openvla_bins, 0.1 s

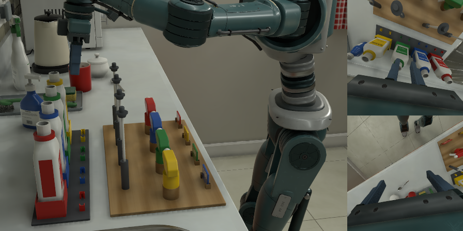R 6 -365 1535, 0 92 38, -14 38 -92, 110. L -238 -115 1113, -15 93 34, 28 36 -89, 28. Base. Camera 569, 0 -92 -38

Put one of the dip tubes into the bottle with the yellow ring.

128 128 128 128 128 128 255 135 121 146 127 132 138 65 128 128 128
